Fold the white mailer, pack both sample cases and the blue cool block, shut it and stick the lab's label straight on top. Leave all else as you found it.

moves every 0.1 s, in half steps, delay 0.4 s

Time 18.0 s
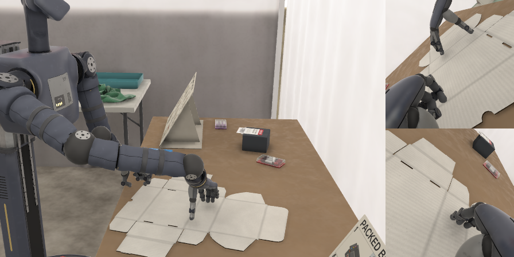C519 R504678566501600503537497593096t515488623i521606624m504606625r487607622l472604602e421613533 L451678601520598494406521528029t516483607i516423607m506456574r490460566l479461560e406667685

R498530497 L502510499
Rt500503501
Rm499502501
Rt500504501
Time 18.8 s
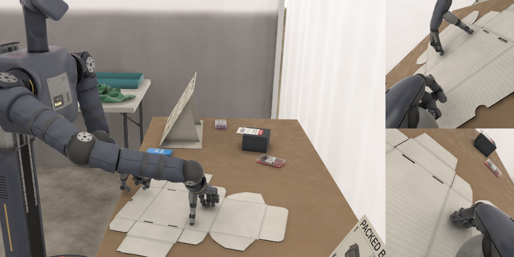C519 R505682567502600503537496593096t515485622i521606624m505605625r487607622l472604602e422616537 L450681602520598494406521528029t516483607i516423607m506456574r490460566l479461560e404667686

Rt500506502m498503501 L510502497
Rt500506502
Rm498503501
Rt500506502
Rt500506502
R499530498498500504500t500507502 L506514498
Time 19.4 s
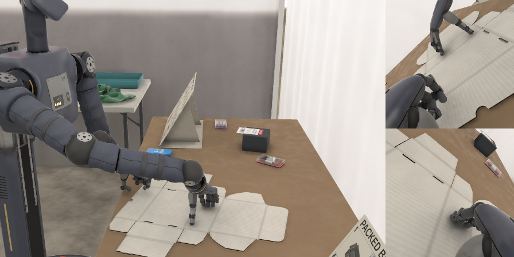C519 R504681566502600503537496593096t515486622i521606624m505606625r487607622l472604602e422616537 L451681601520598494406521528029t516483607i516423607m506456574r490460566l479461560e405667686

Rm498503500 L507530500
L514530499
Rm497503500 L519514496
L524508495
Rt500507502 L524508492
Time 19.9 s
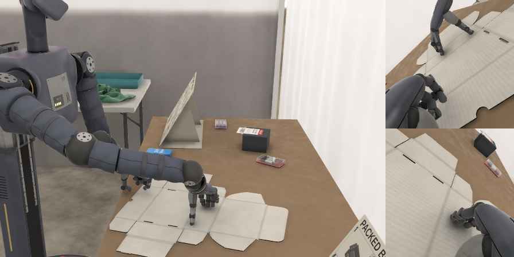C519 R504681566502600503537496593096t515487623i521606624m505606626r487607622l472604602e422616537 L451681601520598494406521528029t516483607i516423607m506456574r490460566l479461560e405667686

L523508494
L519508496
Rm498503501 L518508497t501499499
L518508497
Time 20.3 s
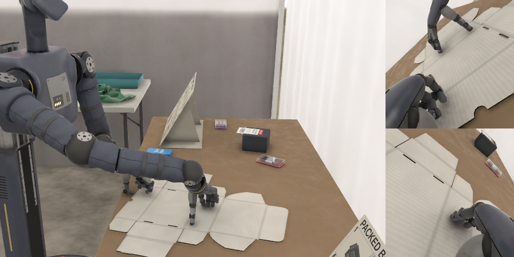C519 R504681566502600503537496593096t515487623i521606624m504606625r487607622l472604602e423616537 L453685601520598494406521528029t516483607i516423607m506456574r490460566l479461560e405667687

L516502496t501497499
L515490497
Rt502507502m500502500 L512472496497500490500e511498502
L511456495493500480500t500496498
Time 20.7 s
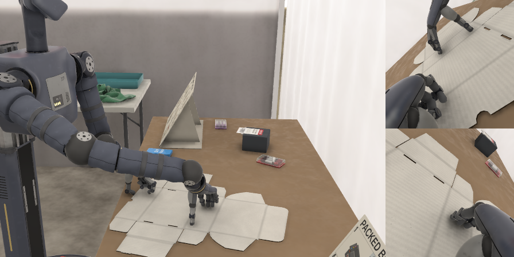C519 R504681566502600503537497593096t514487623i521606624m503607625r487607622l472604602e423616537 L455685600519598494406520528031t516485607i516423607m506456574r490460566l479461560e406667686

Rm500501500 L517434493490500473500
Rt502508502 L526412491491500470500t501495497
Rm501500501 L538402488496498484500e537490469
Rt503508502m503499501 L549404482501498504500e553482437
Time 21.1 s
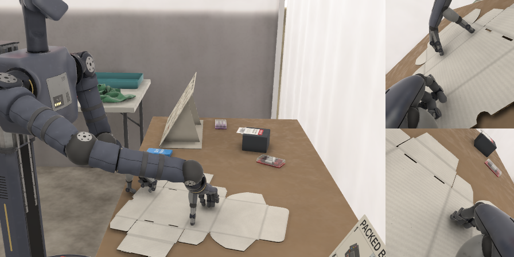C519 R505681566502600503537496593096t514487623i521606624m503608625r487607622l472604602e423616537 L456682601522597494407523528031t516486608i516423607m506456574r490460566l479461560e407666686

R494530499 L562408480508500524500t500502500e565470409
Rm502498501 L571414479512500538500t500503501e583450393
Rt502509502m502498501 L580426474515500548500e614420401
L589436470517500554500e629394422
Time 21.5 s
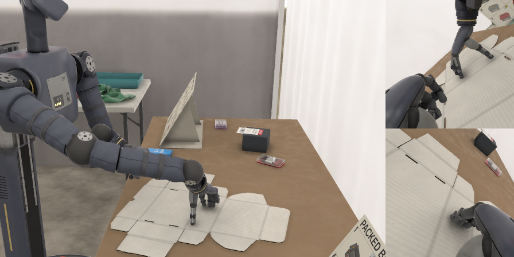C519 R505681566502600502537497593096t514487623i521606624m502608625r487607622l472604602e423616537 L460665599538592489412540527027t516481606i516423607m506456574r490460566l479461560e411665684

Rt503508502m503497501 L583448475515500548500e609394446
Rt502507502 L562462480510500537500e577414467
Rt502506501m502496502 L510494497501500504500e537472520
Rt501505501 L450532516489500468500e491540573
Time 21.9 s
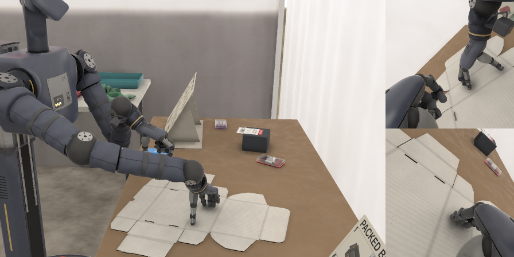C519 R505681566502600502538497593096t515487622i521606624m503608625r487607622l472604602e423616537 L473647595514599496405514528028t516483606i516423607m506456574r490460566l479461560e430655664

Rm502495502 L417564528484500447500e455578599
L414576527483500446500e439578600
Rm503494502 L425584522485502454500e439564593
Rm503494502 L436590517487502465500e441550582
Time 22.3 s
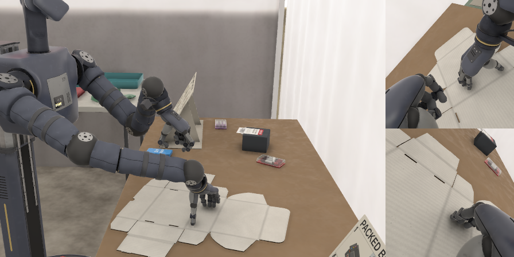C519 R505681566502600502538497593096t515487622i521606624m504608625r487607622l472604602e423615537 L484638592488599504405487528029t516483607i516422607m506456574r490460566l479461560e447638658

Rm503493502 L451582513492500476500e451534562
L467564509495500486500
R493506500 L482548506497500492500
R491472501m503492502 L488536504
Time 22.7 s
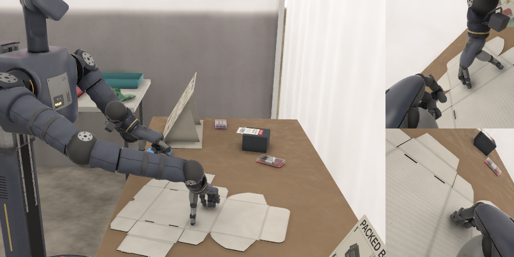C519 R505681566502600502538497593096t515487622i521606624m503609625r487607622l472604602e423616537 L469651597524597494407525527029t516483607i516422607m506456574r490460566l479461560e436653679

R473446493501496502500e474472443 L490528503
R443432482500494500500t500499500m499501499 L486524505499500498500
R406452472500492500500t499497500m498504499 L484524504
R383476464500490500500t499497500m498505499 L484526504
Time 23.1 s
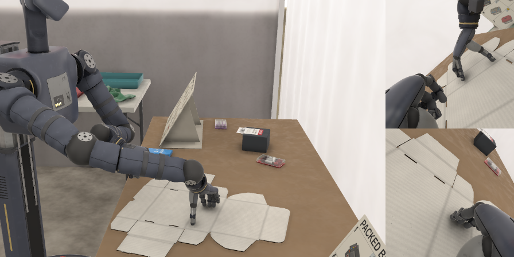C519 R505681566502600502538497593096t515489623i521606624m504607626r487607622l472604602e422615536 L459667600540591488413542526029t516483607i516422607m506456574r490460566l479461560e427659689

R390494463501492502500t499498500m499503499e410492422 L486526505502500499500
R415498470501494502500e429488445 L488528504
R449498485501496502500 L491520504
R479500495
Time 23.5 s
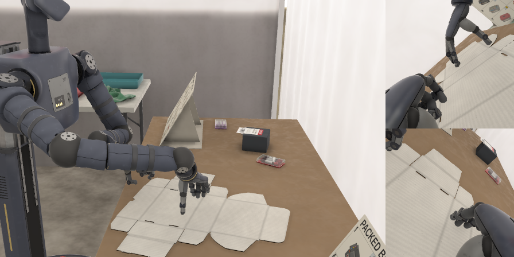C519 R494670563501600502534498594096t516490623i521606624m505603626r487607622l472604602e412610520 L456673600541590487413543525029t516483607i516422607m506456574r490460566l479461560e424660691

hold
L502500499
hold
hold
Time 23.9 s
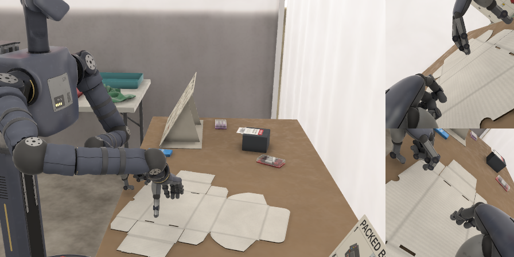C519 R475669557501600502529497596096t515488623i521606624m504606625r487607622l472604602e397608508 L453678601542590488414543526029t516483607i516422607m506456574r490460566l479461560e422661693

L498500501
L496500501
L496500501
hold
